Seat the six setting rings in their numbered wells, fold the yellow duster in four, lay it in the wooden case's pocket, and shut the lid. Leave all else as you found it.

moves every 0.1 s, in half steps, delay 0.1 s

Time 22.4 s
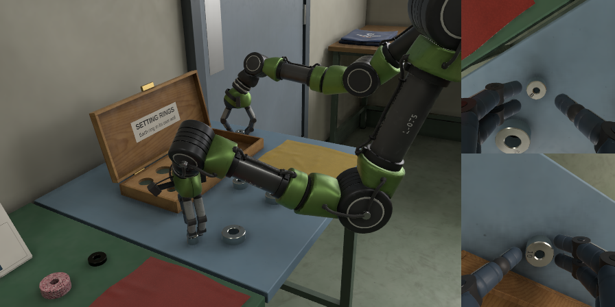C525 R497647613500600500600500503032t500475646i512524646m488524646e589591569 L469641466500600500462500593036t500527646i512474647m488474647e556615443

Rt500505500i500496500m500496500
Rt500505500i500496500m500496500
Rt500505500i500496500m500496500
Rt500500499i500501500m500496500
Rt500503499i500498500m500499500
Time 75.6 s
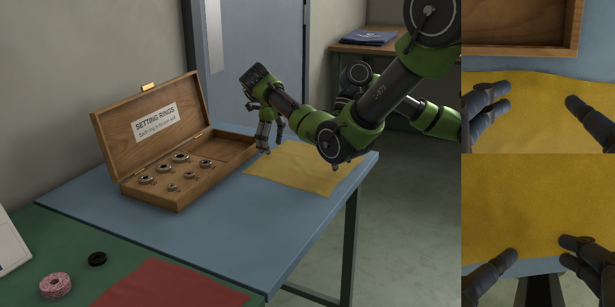C525 R567643540500600500560500580044t500469645i512530647m488531647e654618531 L521643573500600500560500580059t500539645i512462647m488462646e557601487

Re514458497 Le501462496
Re514456497 Le501460496
Re512456496 Le501460496
Re510458497 Le501462496
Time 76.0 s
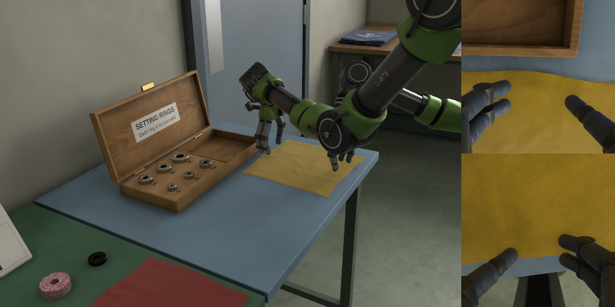C525 R567643540500600500560500580044t500469645i512530647m488531647e657611531 L521643573500600500560500580059t500539645i512462647m488462646e557594487

R501498498e508466496 L501498498e501468498
Re505474498 Le501476498
hold
hold
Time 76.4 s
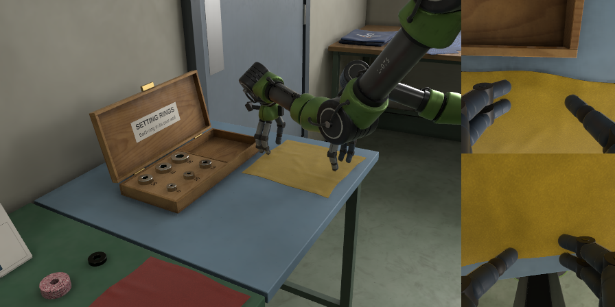C525 R567643540500600500560500580044t500469645i512530647m488531647e658606530 L521643573500600500560500580059t500539645i512462647m488462646e558589487

hold
hold
R501506498 L503506499t500497500i500503500m500503500
R503514497 L503516497t500495500i500505500m500505500
R503522497 L503522497t500495500
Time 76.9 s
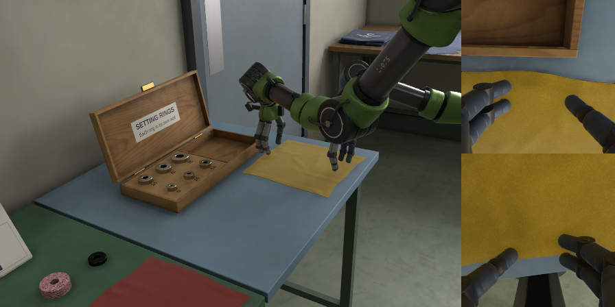C525 R567643540500600500560500580044t500469645i512530647m488531647e659606530 L521643573500600500560500580057t500537645i512463647m488463646e558589486

R503522497 L501522496502500501500t500495500i500505500m500505500
R501522498 L501520496i500502500m500502500
R501518498 L501516496t500493498i500506499m500505499
R501512498 L501510498t500498500i500502500m500502500
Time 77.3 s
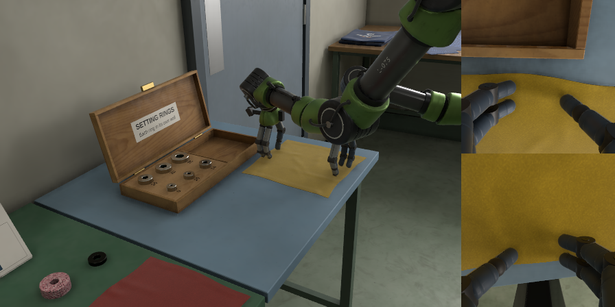C525 R567648539500600500560500580044t500469645i512530647m488531647e659605530 L522648573500600500560500580047t500532645i512468647m488468647e558590486

Lt500501500
hold
Rt500499500
hold
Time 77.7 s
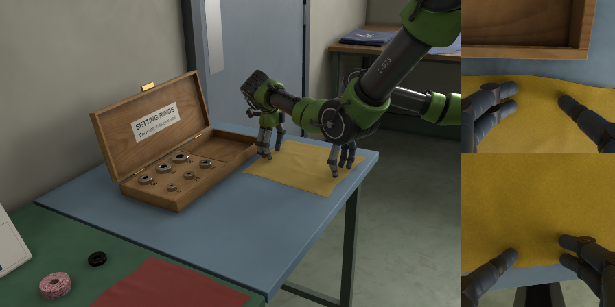C525 R567648539500600500560500580045t500469645i512530646m488531646e659605530 L522648573500600500560500580044t500531645i512470646m488470646e558590486

Rt500504500i500496500m500496500 Lt500496500i500503500m500504500
Ri500495500 Li500504500
Rt500504500m500496500 Lt500496500m500504500
Rt500504500i500495500m500496500 Lt500496500i500504500m500504500
Rt500504500i500496500m500496500 Lt500496500i500504500m500504500
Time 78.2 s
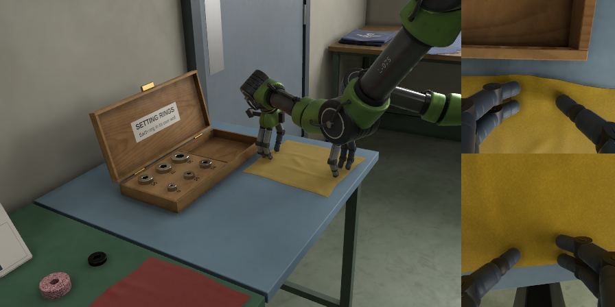C525 R567648539500600500560500580037t500473645i512526646m488527646e659606530 L521648573500600500560500580037t500527645i512473646m488473646e558590486

Rt500504500i500496500m500496500 Lt500496500m500504500
Rt500504500i500496500m500496500 Lt500496501i500504501m500504501
Rt500504501i500496501m500496501 Lt500496501i500504501m500504501
Rt500504501i500496501 Lt500496500m500504500
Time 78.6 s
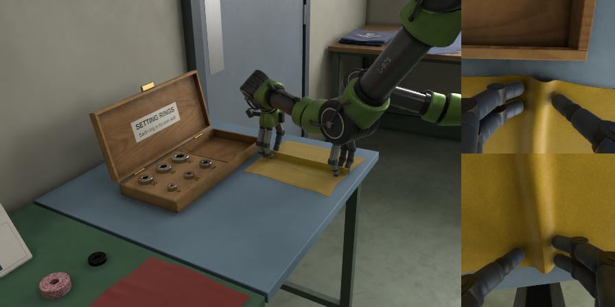C525 R567648539500600500560500580028t500477645i512522646m488523646e659606530 L522648573500600501560500580028t500523646i512477646m488478647e558590486

Rt500504500i500496500m500496500 Lt500494500i500505500m500505500
Rt500505500i500495500m500495500 Lt500494500i500505500m500505500
Rt500505500i500495500 Lt500495500i500505500m500505500
Rt500505500i500495500m500496500 Lt500495500i500504500m500505500
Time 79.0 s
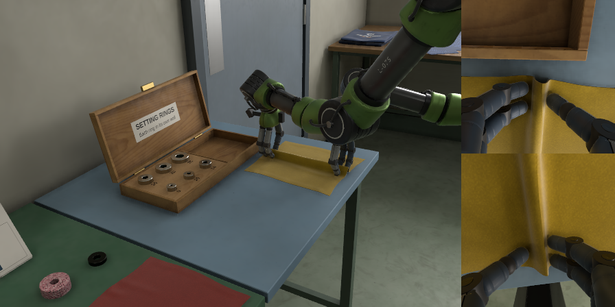C525 R567648539500600500560500580018t500483645i512517646m488518646e659606530 L522648573500600501560500580016t500516646i512483646m488483647e558590486

Rt500505500i500495500m500496500 Lt500495500i500504500m500505500
Rt500504500i500495500m500496500 Lt500495500i500504500m500505500
Rt500504500i500496500 Lt500495500i500504500m500505500
Rt500504501i500496501m500497501 Lt500495500i500504500m500505500
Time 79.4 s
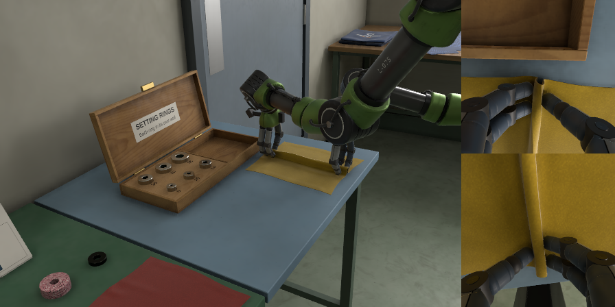C525 R567648539500600500560500580008t500488645i512512646m488514646e659606530 L522648573500600501560500580007t500511645i512487646m488488646e558590486

Rt500504501i500496501m500497501 Lt500496500i500504500m500504500
Rt500504500i500496500m500496500 Lt500496500i500504500m500504500
Rt500505500i500495500m500495500 Lt500496500i500504500m500505500
Rt500505500i500494500m500495500 Lt500495500i500504500
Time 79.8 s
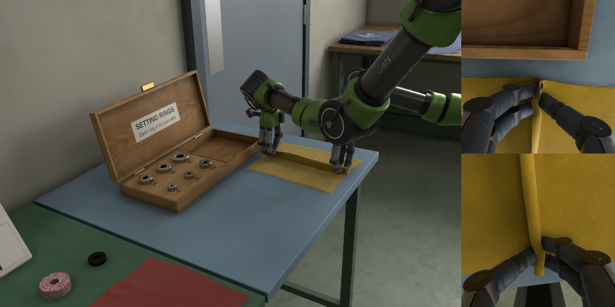C525 R567648539500600500560500580000t500492646i512508647m488510646e659605530 L522648573500600501560500580000t500506646i512491646m488491647e558590486

Rt500500499i500499500 Lt500501500i500504500m500501500
Rt500500499m500495500 Lt500500499i500505500
R503508499500498500500m500494499 Li500506499
Rm500494500 Li500506500
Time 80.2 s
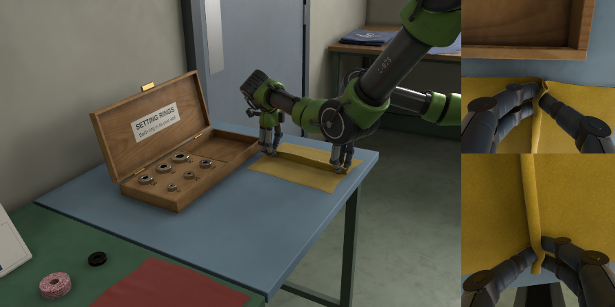C525 R567648539500600500560500580000t500491646i512508647m488506647e659606530 L522648573500600501560500580000t500508646i512494647m488492647e558590486

Rt500505498i500496498m500497498 Li500501499m500502499
Rt500513494i500489496m500491496 Lt500491496i500506497m500508497
Rt500520489i500484492m500486492 Lt500483491i500512494m500514494
Rt500521489i500483492m500484492 Lt500478488i500516492m500517492
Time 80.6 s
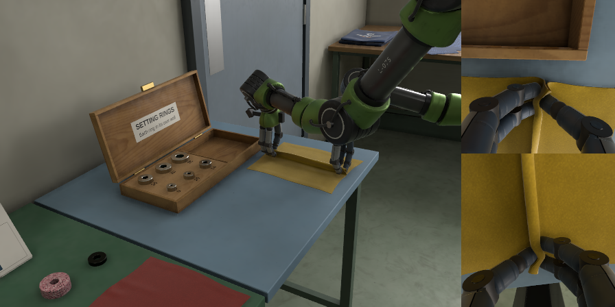C525 R567648539500600500559500581000t500492645i512506646m488506646e659606530 L522648573500600501560500580000t500507645i512494646m488493647e558590486

hold
Ri500485493 Lt500480489
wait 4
R506488502 L504486501
R508468507 L507466505
R511440515 L508440512
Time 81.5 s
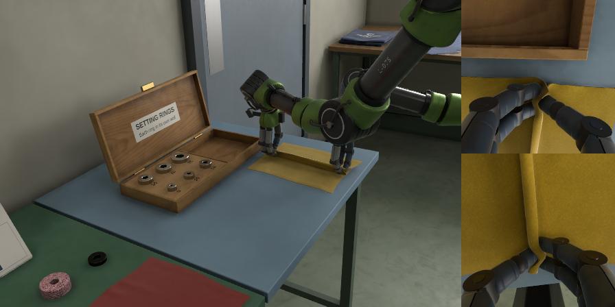C525 R567648540500600500559500581000t500493644i512505646m488505646e660606530 L522648573500600500560500580000t500506645i512495646m488494646e558590486

R515420518 L511420515
R518410522499500504500 L513410518500498500500
R521408525497498507500 L514406520
R522410527497496514500 L513408522503496499500
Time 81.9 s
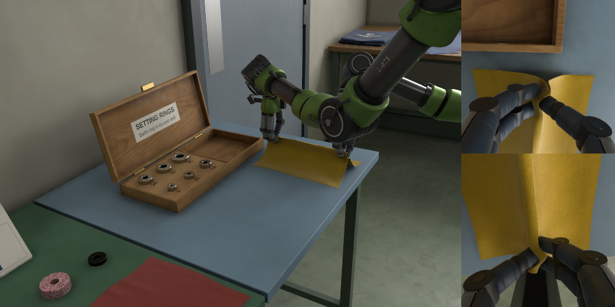C525 R570633544498600499559502581000t500493644i512505646m488505646e658606529 L524634576500600501559500581000t500506645i512495646m488494646e558588489

R523414530495494519500 L515412523505496498500
R523422530493492525500 L516418521506494496500
R524430528492492527500 L515424518506494496500
R518440520493490523500 L510436512507494494500
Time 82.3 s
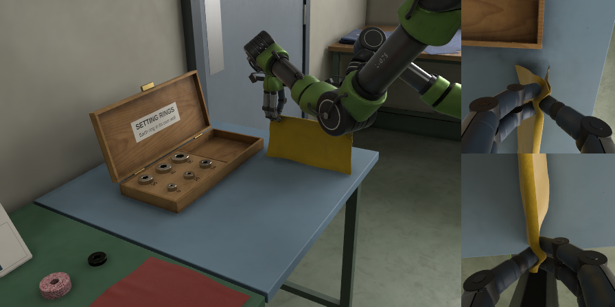C525 R573618549485599495555512583000t500493644i512505646m488505646e657606527 L526618580501600503557497582000t500506645i512495646m488494646e557586492

R511450511498492516500 L505448504508494495500
R500474496505496504500 L495474492509496493500
R488498481512498492500 L487498478508498495500
R482516470515500482500 L482516470508498495500
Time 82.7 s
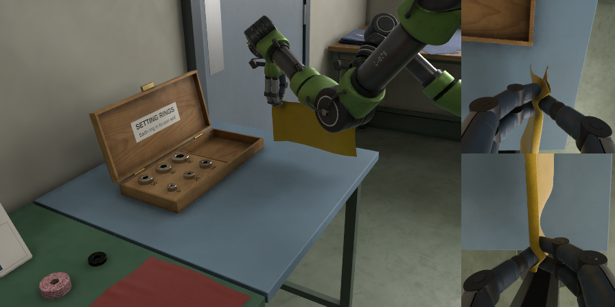C525 R575611551476597493551518584000t500494644i512505646m488505646e656606527 L527611581504600508554491584000t500506645i512495646m488494646e557585492

R481520465516502480500 L480520467508500495500
R482520468514502480500 L482522468506500496500
R482520468514502480500 L482522470506500496500
R482522468514502480500 L483522470506500496500
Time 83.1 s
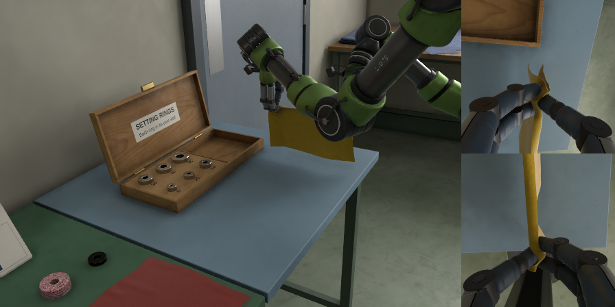C525 R571615546489599503552503585000t500493644i512505646m488505646e653606531 L523615576508599512553485583000t500506645i512495646m488494646e556589486

R480522467515502482500 L482522470508500496500
R481524465515502482500 L482524468508500495500
R479526464515502482500 L480526467508500495500
R480530463515502482500 L480530463508500495500
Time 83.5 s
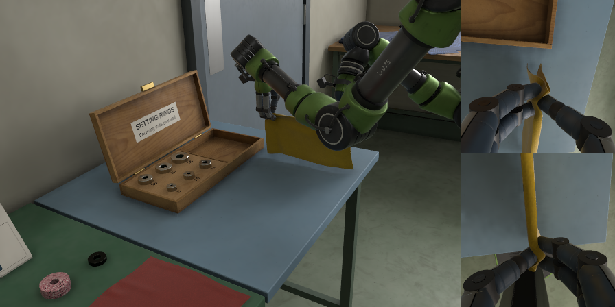C525 R568619540502599513553488584000t500493644i512505646m488505646e648606533 L520619571511598517553480582000t500506645i512495646m488494646e556592480

R478532462515502482500 L476534461510500495500
R476538457515502482500 L475538459511500493500
R473544453516502485500 L472544455512500492500
R473550452515500489500 L473548453514500490500
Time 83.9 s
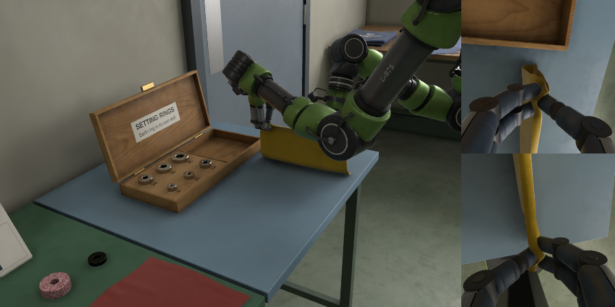C525 R563625534513597522552474581000t500493644i512505646m488505646e641606534 L516625564514596523552473581000t500506645i512495646m488494646e556595474

R473550452514500490500 L473550452514500490500
R475550454514500490500 L473548453516500491500
R473546453514500490500 L473546453516498491500
R473544453516500491500 L473544453516498491500
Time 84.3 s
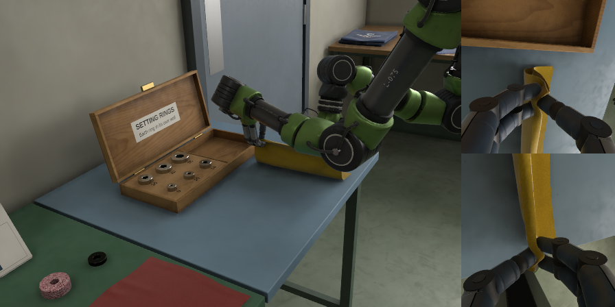C525 R559633527520593530550464579000t500493644i512505646m488505646e637606532 L511633557519593530551464578000t500506645i512495646m488494646e556597469

R473540453515500493500 L473542453514500490500
R476536457514500492500 L475536459514500490500
R480530463511500493500 L479530464512500492500
R488520476 L487518478508500495500
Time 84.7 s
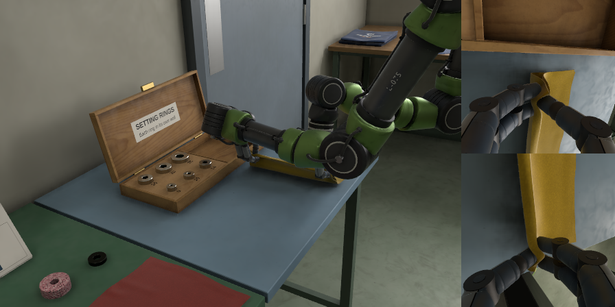C525 R553641518526588540548452574000t500493644i512505646m488505646e628604529 L506641548526588540547452574000t500506645i512495646m488494646e554598463

R495508490503500499500
hold
L502498501
hold
